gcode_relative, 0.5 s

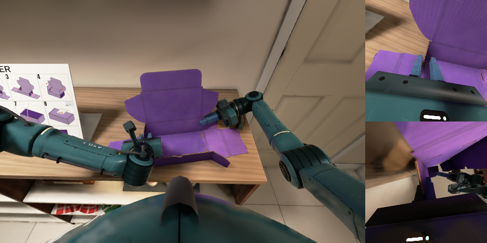R 539 -84 50, -18 93 -33, -98 -14 15, 3. L 458 125 58, 84 12 -53, 14 -99 -1, 20. Base. Head -1 48. Camera 107 -1 525, 67 -1 -74, -1 -100 0

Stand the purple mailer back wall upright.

T1 G91 G1 X-1.2 Y-0.3 Z-0.4 A-0.1 B-0.3 C-0.1 S0.0
T2 G91 G1 X-7.1 Y2.4 Z23.3 A-0.9 B11.7 C-0.4 S19.9
